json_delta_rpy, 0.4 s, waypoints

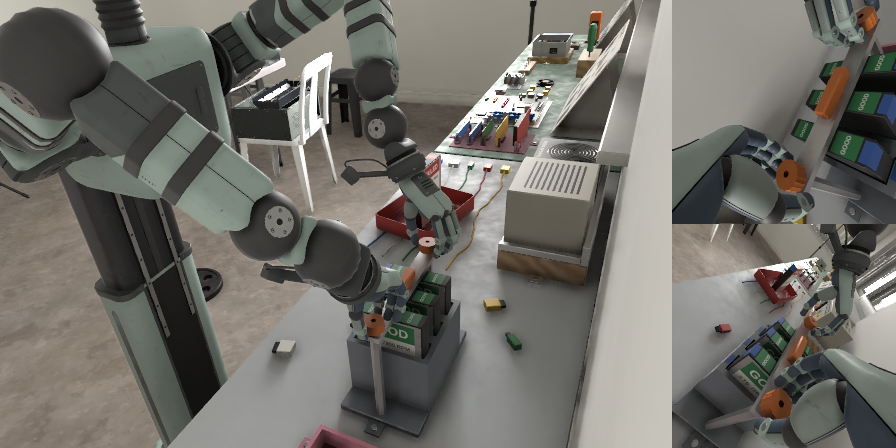R 506 -112 186, -1 0 -100, 7 100 0, 36, tips 12 15 104, 18 64 106, 3 63 105, -11 63 102. L 508 89 184, -2 0 -100, -94 35 2, 35, tips 13 -16 104, 18 -63 106, 4 -63 106, -10 -63 102. Base. Camera 758 -570 650, -46 73 -51, 87 48 -11

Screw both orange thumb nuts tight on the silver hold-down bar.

{"right": {"position": {"x": -0.1, "y": -2.3, "z": -0.5}, "rotation": {"roll": 0.5, "pitch": -0.2, "yaw": 46.0}, "grip": 0.33, "thumb": {"thumb_x": 0.0, "thumb_y": 5.0, "thumb_z": 0.0}, "index": {"index_x": 0.0, "index_y": -5.7, "index_z": 0.0}, "middle": {"middle_x": 0.0, "middle_y": -5.0, "middle_z": 0.0}, "ring": {"ring_x": 0.0, "ring_y": -4.5, "ring_z": 0.0}}, "left": {"position": {"x": 2.4, "y": -0.4, "z": -0.1}, "rotation": {"roll": 0.4, "pitch": -0.5, "yaw": 45.9}, "grip": 0.31, "thumb": {"thumb_x": 0.0, "thumb_y": -5.0, "thumb_z": 0.0}, "index": {"index_x": 0.0, "index_y": 6.2, "index_z": -0.6}, "middle": {"middle_x": 0.0, "middle_y": 5.6, "middle_z": -0.6}, "ring": {"ring_x": 0.0, "ring_y": 5.0, "ring_z": 0.0}}, "base": {"forward": 0.0, "left": -0.1, "turn_left": 0.0}}
